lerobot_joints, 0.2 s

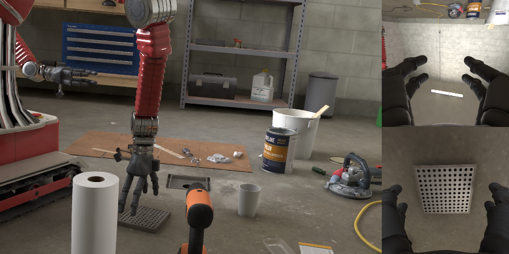R joints 14 65 -57 84 36 -21 32, 202 -503 58, 0 0 -100, 98 18 0, 126, tips 19 -81 142, 18 81 143, -18 81 142, -18 -81 143. L joints 88 33 -124 95 -111 -44 72, 492 -42 347, 29 -96 -1, 96 29 -1, 63, tips 19 39 146, 18 -39 146, -18 -40 147, -18 40 146. Torso joints 17. Camera -736 -1122 549, 87 44 -22, 47 -88 9
{"right_j1.pos": 14.3, "right_j2.pos": 65.5, "right_j3.pos": -56.6, "right_j4.pos": 83.6, "right_j5.pos": 36.1, "right_j6.pos": -21.1, "right_j7.pos": 32.0, "right_grip.pos": 100, "right_thumb_x.pos": 18.7, "right_thumb_y.pos": -81.0, "right_thumb_z.pos": 142.3, "right_index_x.pos": 18.4, "right_index_y.pos": 81.2, "right_index_z.pos": 142.5, "right_middle_x.pos": -18.4, "right_middle_y.pos": 81.4, "right_middle_z.pos": 142.4, "right_ring_x.pos": -18.4, "right_ring_y.pos": -81.1, "right_ring_z.pos": 142.5, "left_j1.pos": 88.5, "left_j2.pos": 32.7, "left_j3.pos": -124.1, "left_j4.pos": 95.2, "left_j5.pos": -110.9, "left_j6.pos": -44.1, "left_j7.pos": 71.9, "left_grip.pos": 50, "left_thumb_x.pos": 18.6, "left_thumb_y.pos": 39.3, "left_thumb_z.pos": 146.2, "left_index_x.pos": 18.4, "left_index_y.pos": -39.3, "left_index_z.pos": 146.3, "left_middle_x.pos": -18.4, "left_middle_y.pos": -39.9, "left_middle_z.pos": 146.6, "left_ring_x.pos": -18.4, "left_ring_y.pos": 40.1, "left_ring_z.pos": 146.3, "t1.pos": 17.3}

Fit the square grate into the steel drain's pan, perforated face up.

{"right_j1.pos": 14.6, "right_j2.pos": 65.3, "right_j3.pos": -56.9, "right_j4.pos": 83.2, "right_j5.pos": 36.5, "right_j6.pos": -20.9, "right_j7.pos": 31.7, "right_grip.pos": 100, "right_thumb_x.pos": 18.7, "right_thumb_y.pos": -80.9, "right_thumb_z.pos": 142.3, "right_index_x.pos": 18.4, "right_index_y.pos": 81.3, "right_index_z.pos": 142.4, "right_middle_x.pos": -18.4, "right_middle_y.pos": 81.5, "right_middle_z.pos": 142.3, "right_ring_x.pos": -18.4, "right_ring_y.pos": -81.2, "right_ring_z.pos": 142.5, "left_j1.pos": 88.5, "left_j2.pos": 32.7, "left_j3.pos": -124.1, "left_j4.pos": 95.1, "left_j5.pos": -110.9, "left_j6.pos": -44.1, "left_j7.pos": 71.9, "left_grip.pos": 50, "left_thumb_x.pos": 18.6, "left_thumb_y.pos": 39.2, "left_thumb_z.pos": 146.2, "left_index_x.pos": 18.4, "left_index_y.pos": -39.1, "left_index_z.pos": 146.4, "left_middle_x.pos": -18.4, "left_middle_y.pos": -40.4, "left_middle_z.pos": 146.6, "left_ring_x.pos": -18.4, "left_ring_y.pos": 40.3, "left_ring_z.pos": 146.3, "t1.pos": 17.3}
